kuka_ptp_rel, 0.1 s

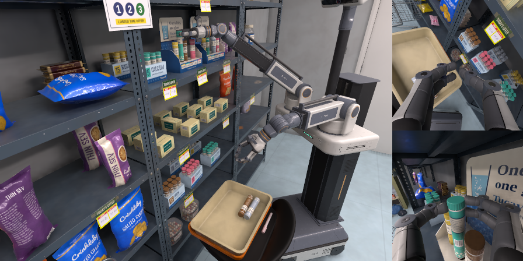R joints 1 125 238 23 -38 73, 826 -125 1592, 98 22 -1, 22 -97 -2, 23, tips 0 -22 129, 12 18 130, -12 18 130. L joints 17 92 5 26 -55 80, 622 254 1051, 68 -17 -72, 12 -93 34, 4, tips 0 11 146, 12 -9 147, -12 -10 147. Torso joints 704. Camera 971 1102 1657, -16 -88 -45, -98 20 -4

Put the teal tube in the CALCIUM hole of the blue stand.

R: PTP_REL {A1 0.08, A2 -0.12, A3 0.3, A4 0.19, A5 0.09, A6 -0.18}
R: GRIP(8.3)
L: GRIP(3.9)
